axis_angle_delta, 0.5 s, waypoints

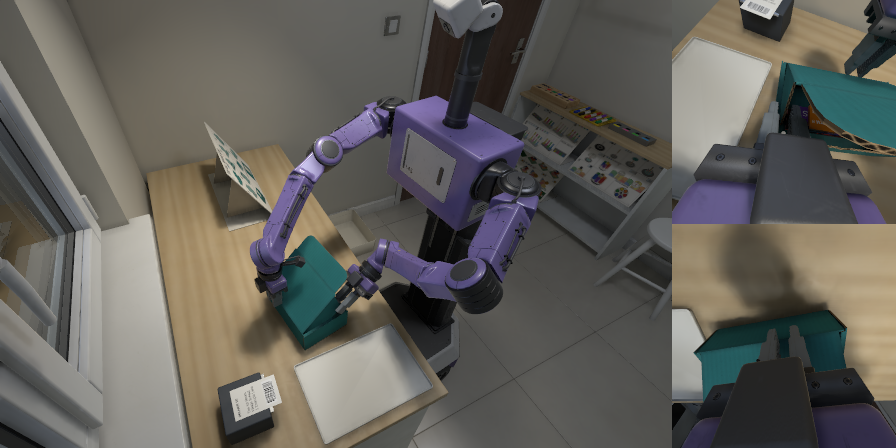R 620 -30 834, 0 0 -100, 7 -100 0, 18. L 476 99 852, 81 5 -59, 6 -100 0, 18. Base. Camera 812 597 1746, -39 -61 -69, -85 52 2

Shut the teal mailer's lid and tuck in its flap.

right position: -0.1 0.0 -0.9; rotation: -0.13 0.99 -0.04 0.2
left position: -2.7 4.3 3.7; rotation: 0.00 1.00 -0.03 2.0
